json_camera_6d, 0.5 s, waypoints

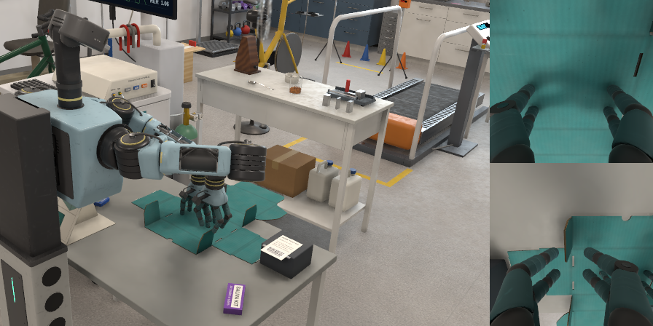R -103 190 1701, -8 90 42, -78 -32 53, 35, tips 19 -26 132, 19 26 131, -19 25 131, -19 -25 131. L -161 184 1880, -6 91 42, -78 -30 54, 103, tips 19 59 131, 19 -60 131, -19 -60 131, -19 59 131. Base. Camera 968, 7 -91 -41
{"right": {"position": [-0.103, 0.190, 1.701], "rotation": [-0.615, 0.290, -0.733, -0.784, -0.316, 0.534], "gripper": 0.035, "thumb": [0.019, -0.026, 0.132], "index": [0.019, 0.026, 0.131], "middle": [-0.019, 0.025, 0.131], "ring": [-0.019, -0.025, 0.131]}, "left": {"position": [-0.161, 0.184, 1.880], "rotation": [-0.618, 0.293, -0.730, -0.784, -0.305, 0.541], "gripper": 0.103, "thumb": [0.019, 0.059, 0.131], "index": [0.019, -0.060, 0.131], "middle": [-0.019, -0.060, 0.131], "ring": [-0.019, 0.059, 0.131]}, "base": [0.000, 0.000, 0.000]}

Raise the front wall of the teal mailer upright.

{"right": {"position": [-0.100, 0.206, 1.709], "rotation": [-0.615, 0.290, -0.734, -0.786, -0.303, 0.539], "gripper": 0.034, "thumb": [0.019, -0.025, 0.132], "index": [0.019, 0.026, 0.131], "middle": [-0.019, 0.026, 0.131], "ring": [-0.019, -0.025, 0.131]}, "left": {"position": [-0.162, 0.192, 1.885], "rotation": [-0.618, 0.288, -0.732, -0.784, -0.303, 0.542], "gripper": 0.088, "thumb": [0.019, 0.055, 0.132], "index": [0.019, -0.057, 0.132], "middle": [-0.019, -0.055, 0.132], "ring": [-0.019, 0.057, 0.132]}, "base": [0.000, 0.000, 0.000]}
